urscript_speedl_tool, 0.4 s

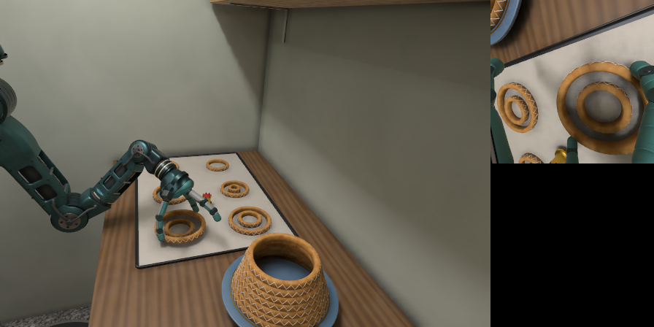R -121 531 696, 39 90 -21, -79 44 42, 148, tips 0 -100 142, 79 45 147, -79 45 147. Base. Camera 583, 3 43 90, 100 -7 0

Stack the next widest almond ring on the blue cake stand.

speedl(in_tool([0.027, -0.182, -0.069, 0.00, 0.01, 0.02]), a=5)
rq_move(0)
set_thumb([0.000, 0.000, 0.000])
set_index([0.000, 0.000, 0.000])
set_middle([0.000, 0.000, 0.000])
set_base([0.000, 0.000, 0.000])
